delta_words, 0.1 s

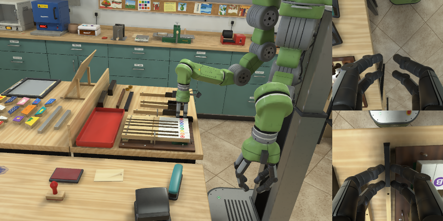R 114 644 1242, 0 100 0, -3 0 -100, 10, tips 18 -13 147, 18 13 147, -18 13 147, -18 -13 147. L 268 505 585, 0 100 0, 99 0 -12, 18, tips 19 17 147, 18 -17 146, -18 -17 146, -18 17 146. Base. Camera 677, 2 45 89, 100 -6 0

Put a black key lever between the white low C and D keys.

R right 0 tipaway 0 close 10t500502499i500497500m500497500r500503499 L right 0 tipaway 0t500500500i500499500m500500500r500501500 B500500500
